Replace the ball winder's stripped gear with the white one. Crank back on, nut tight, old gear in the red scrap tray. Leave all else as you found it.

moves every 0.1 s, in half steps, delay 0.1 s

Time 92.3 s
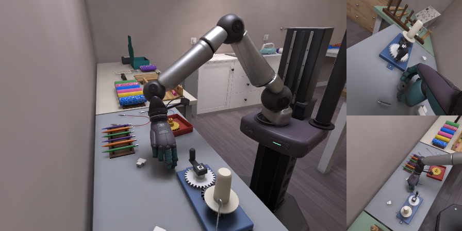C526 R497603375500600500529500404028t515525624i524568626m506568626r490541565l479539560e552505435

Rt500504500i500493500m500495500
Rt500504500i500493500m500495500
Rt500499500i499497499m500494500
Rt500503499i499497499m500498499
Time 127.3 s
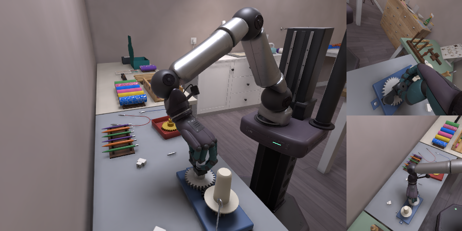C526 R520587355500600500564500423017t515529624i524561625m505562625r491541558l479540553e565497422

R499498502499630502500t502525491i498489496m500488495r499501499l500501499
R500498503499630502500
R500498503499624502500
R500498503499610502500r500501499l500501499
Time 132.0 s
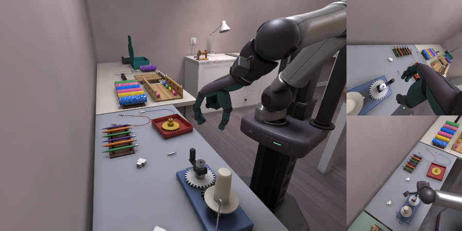C526 R527558361500600500420500560042t515518624i524575625m507576625r490541566l479539560e623496398

R505492507
hold
hold
hold
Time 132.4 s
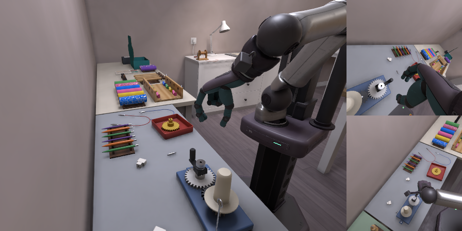C526 R527557361500600500420500560042t515518624i524575625m507576625r490541566l479539560e623495398

hold
hold
hold
hold
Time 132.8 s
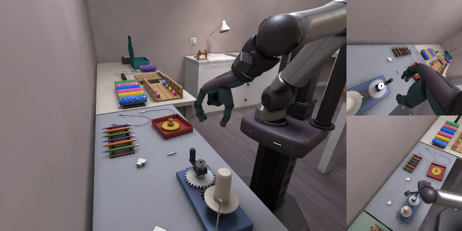C526 R527557361500600500420500560042t515518624i524575625m507576626r490541566l479539560e623495398

hold
hold
hold
hold
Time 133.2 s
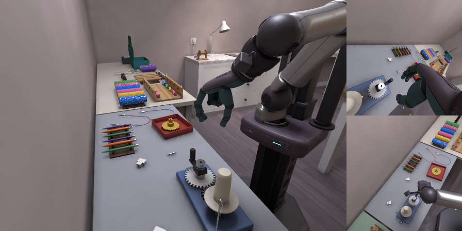C526 R527557361500600500420500560042t515518624i524575625m507576626r490541566l479539560e623495398

done
